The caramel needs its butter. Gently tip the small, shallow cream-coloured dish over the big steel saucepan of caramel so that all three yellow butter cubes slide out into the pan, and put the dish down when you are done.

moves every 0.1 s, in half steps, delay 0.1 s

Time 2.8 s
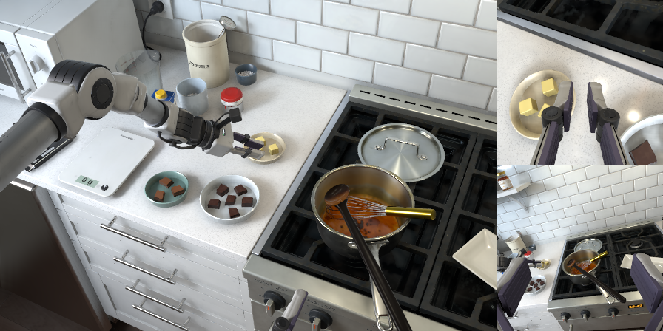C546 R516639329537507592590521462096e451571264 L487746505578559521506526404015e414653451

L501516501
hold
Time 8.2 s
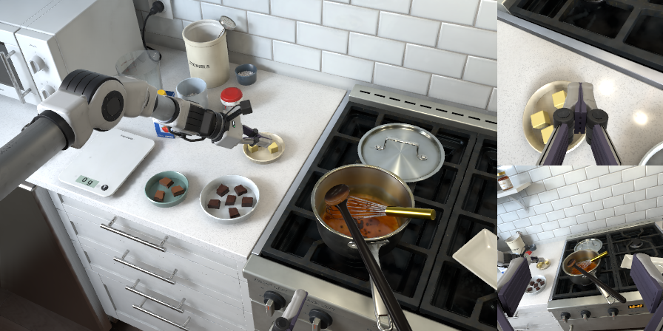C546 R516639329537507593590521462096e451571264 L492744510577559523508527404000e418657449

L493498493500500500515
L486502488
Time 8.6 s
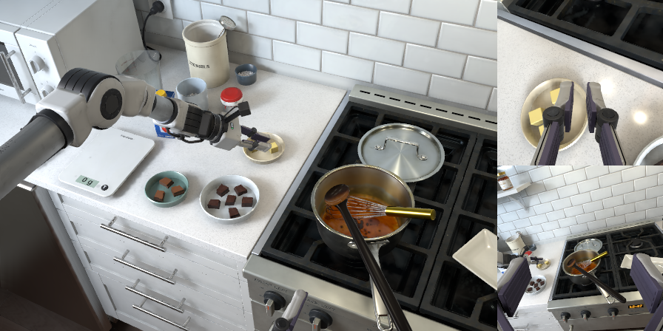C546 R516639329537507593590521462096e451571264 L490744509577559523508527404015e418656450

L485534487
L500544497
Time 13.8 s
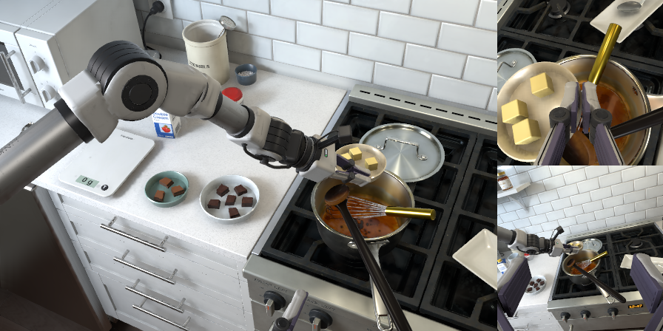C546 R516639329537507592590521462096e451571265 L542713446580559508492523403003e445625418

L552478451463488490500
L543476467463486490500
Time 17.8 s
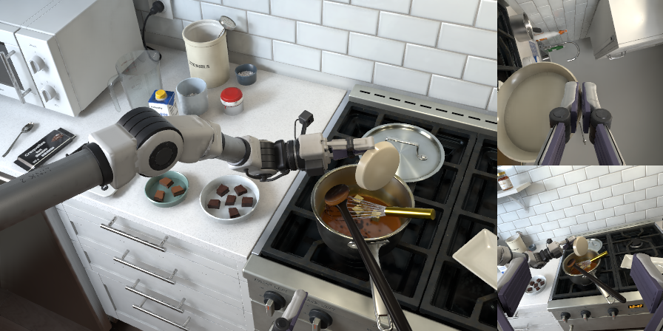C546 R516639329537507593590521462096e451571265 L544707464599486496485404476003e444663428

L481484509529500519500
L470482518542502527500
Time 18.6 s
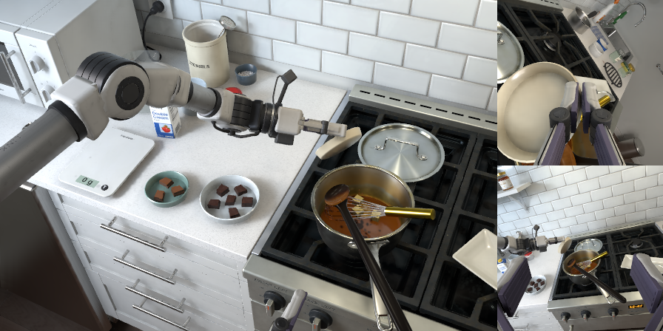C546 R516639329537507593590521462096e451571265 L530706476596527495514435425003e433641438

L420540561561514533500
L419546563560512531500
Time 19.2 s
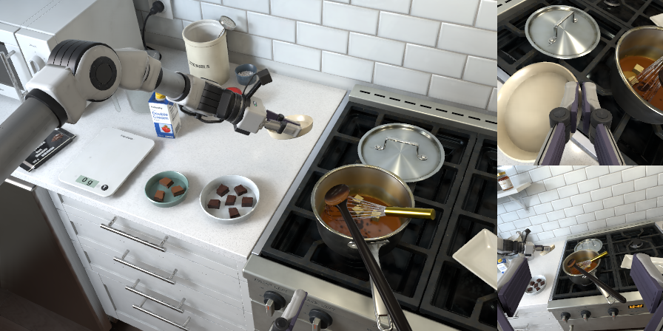C546 R516639329537507593590521462096e451571264 L505723497583555510512500401003e419641448

L432594562548506518500
L439606558536502515500
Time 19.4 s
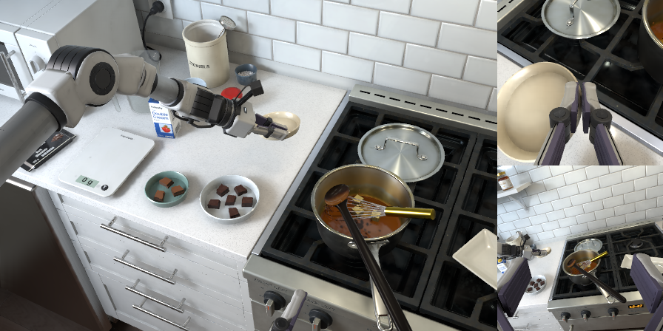C546 R516639329537507593590521462096e451571264 L500730502580558515509514401003e418643448

L456612544521498508500
L474610528
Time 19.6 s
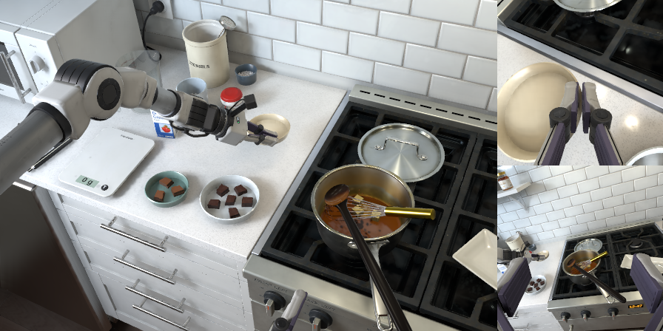C546 R516639329537507593590521462096e451571264 L493744508578559521507525404003e419657449

L488588508
L496562498
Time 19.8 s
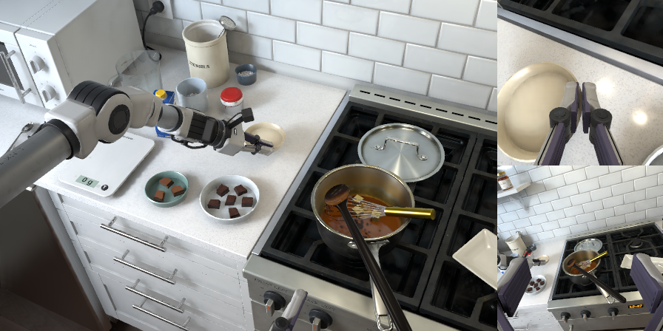C546 R516639329537507593590521462096e451571264 L492752510577559522507526404003e420663448

L497532494
L497516494
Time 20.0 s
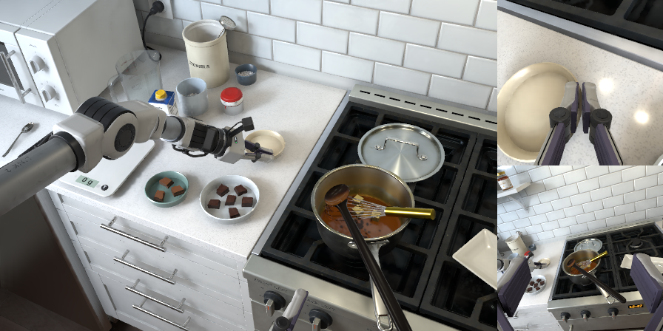C546 R516639329537507593590521462096e451571264 L492757510577559522508526404003e421671446

hold
hold
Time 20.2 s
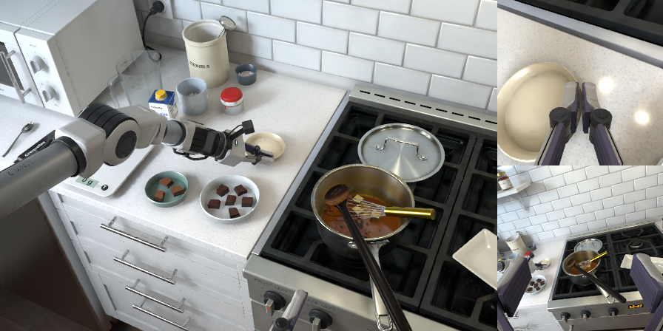C546 R516639329537507593590521462096e451571264 L492759510578559523508527404003e421675445

hold
L499498496501500501526
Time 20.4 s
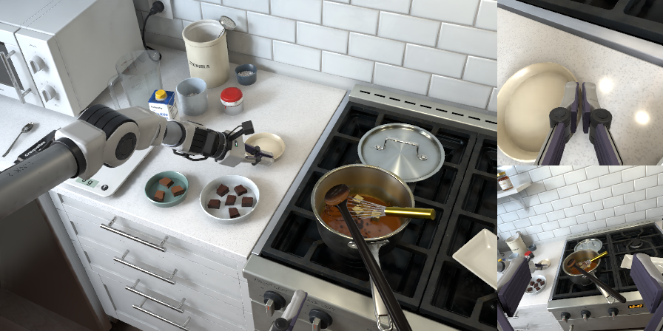C546 R516639329537507593590521462096e451571264 L492759510578559523508527404003e421675445

hold
hold
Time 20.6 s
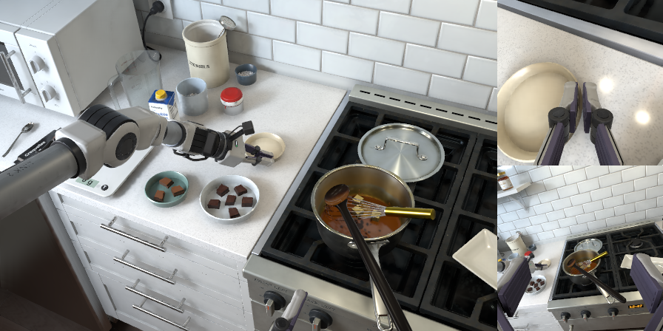C546 R516639329537507593590521462096e451571264 L492759510577559523508527404013e421675445

hold
hold
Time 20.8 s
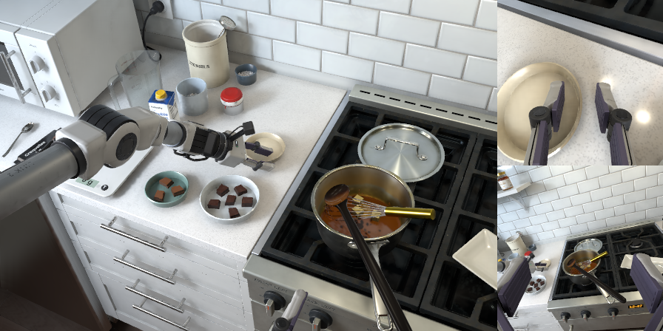C546 R516639329537507593590521462096e451571264 L492759510577559523508527404032e421675445

hold
L496494496
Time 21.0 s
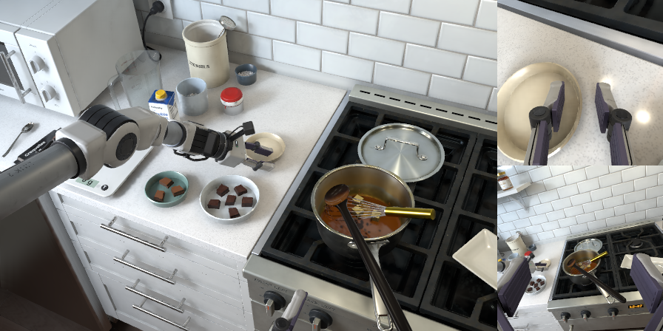C546 R516639329537507593590521462096e451571264 L492759510577559523508527404032e421675445

L493488493
L488478490
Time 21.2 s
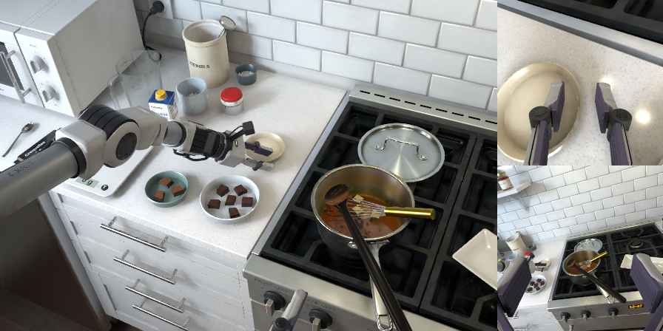C546 R516639329537507593590521462096e451571264 L492759510577559523508527404032e421675445

L478460485
L471442481
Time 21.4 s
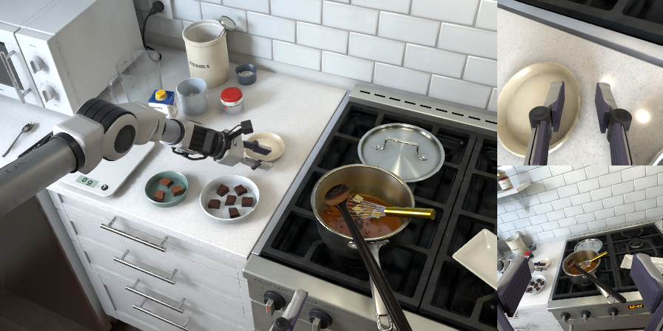C546 R516639329537507593590521462096e451571264 L491757510577559523508527404032e421672446

L462430478
L458426476
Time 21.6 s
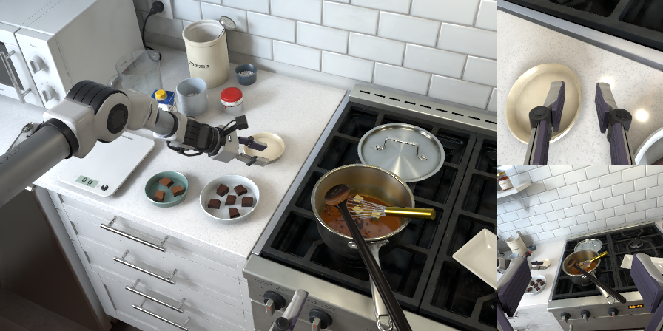C546 R516639329537507593590521462096e451571264 L487749508577559524508528404032e417658450

L457426478
L460430478
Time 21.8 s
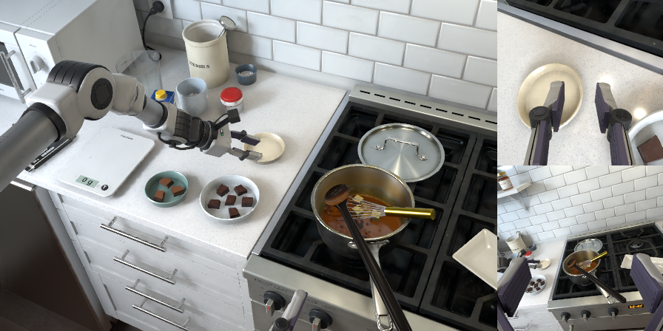C546 R516639329537507593590521462096e451571264 L483742506577559524509528404032e411649453

L468446484
L478462488
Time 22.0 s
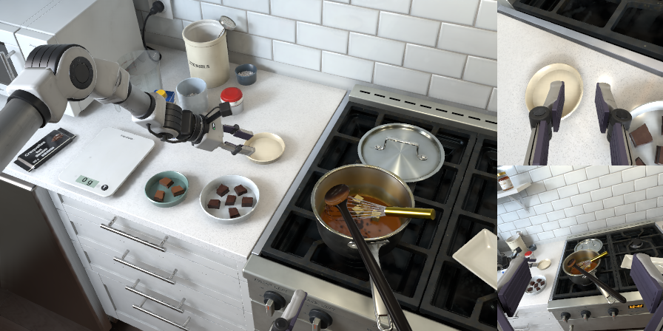C546 R516639329537507593590521462096e452571264 L480737504577559524508527404032e404643455

L489482491
hold
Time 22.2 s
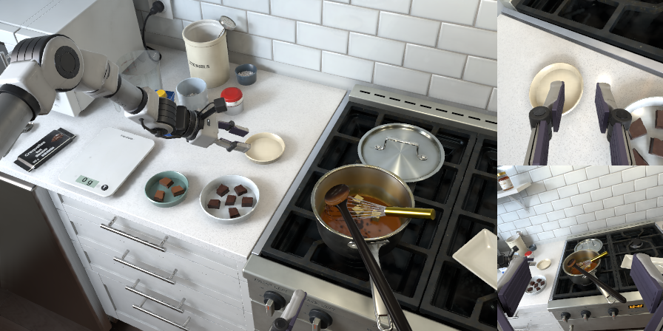C546 R516639329537507593590521462096e452571264 L478735504577559523508527404032e402641455

hold
hold
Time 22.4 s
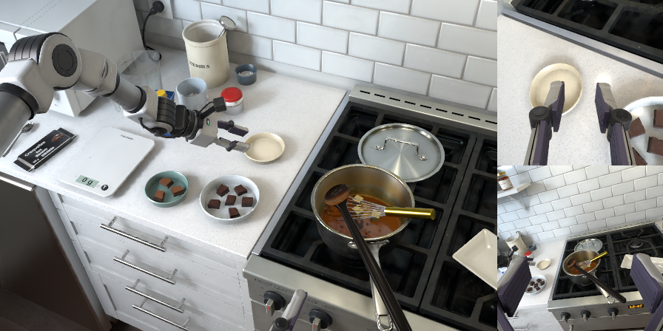C546 R516639329537507593590521462096e452571264 L479735504577559523508527404032e401641456

L497496497
hold
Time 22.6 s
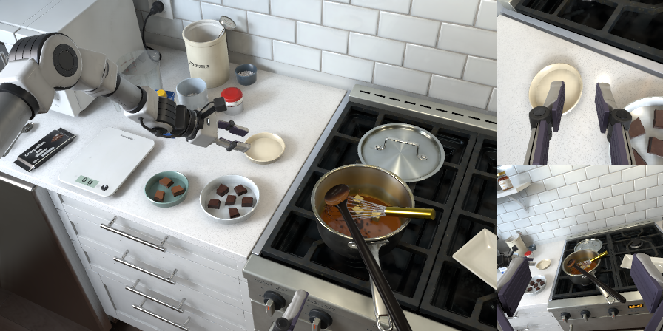C546 R516639329537507593590521462096e452571264 L479735504577559523508527404032e401641456

hold
hold
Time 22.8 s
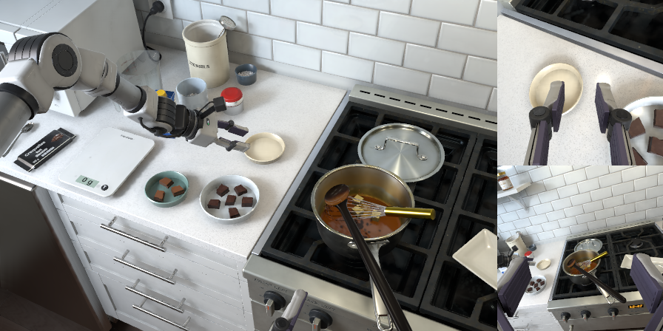C546 R516639329537507593590521462096e452571264 L478735504577559523508527404032e401641456

hold
hold
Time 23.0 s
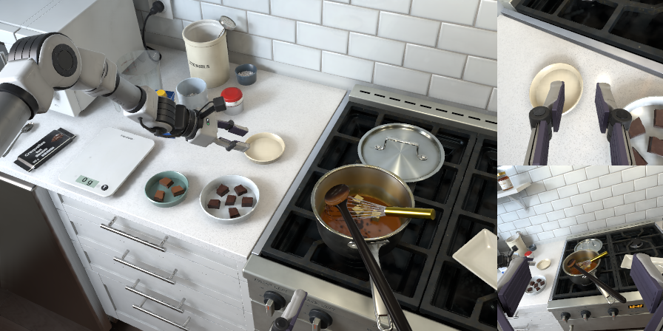C546 R516639329537507593590521462096e452571264 L478735504577559523508527404032e401641456

hold
hold
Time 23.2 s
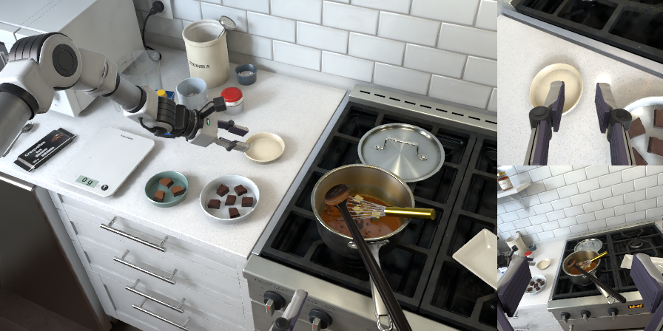C546 R516639329537507593590521462096e452571264 L478735504577559523508527404032e401641456

hold
hold
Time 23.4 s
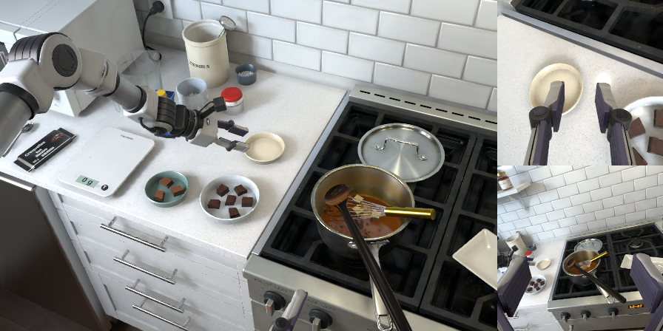C546 R516639329537507593590521462096e452571264 L478735504577559523508527404032e401641456

hold
hold
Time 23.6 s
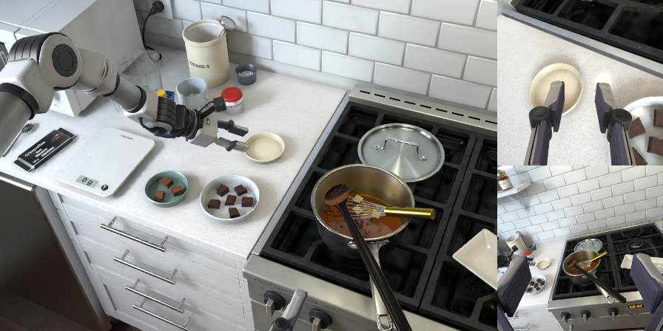C546 R516639329537507593590521462096e452571264 L478735504577559523508527404032e401641456

hold
hold
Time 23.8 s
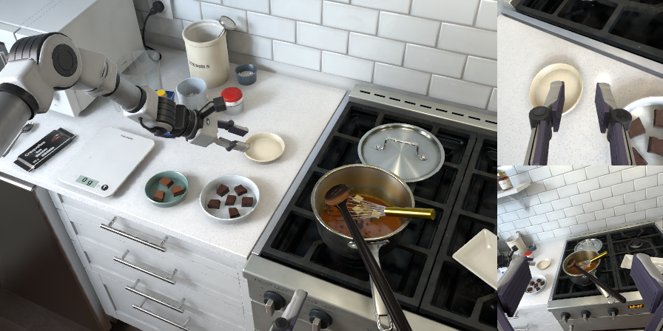C546 R516639329537507593590521462096e452571264 L478735504577559523508527404032e401641456

done
